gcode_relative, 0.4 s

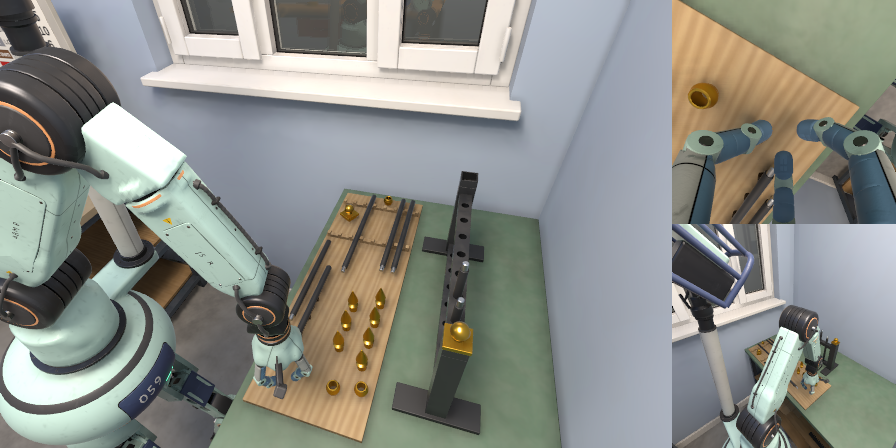R 364 83 81, -2 0 -100, -100 1 2, 27, tips 0 -21 147, 19 11 147, -19 10 147. Base. Camera 607 -204 787, -27 69 -67, 95 32 -5

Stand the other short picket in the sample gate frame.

G91 G1 X0.0 Y0.0 Z0.0 A0.0 B0.0 C0.0 S26.5
M100 (base) -22.7 60.2 0.0
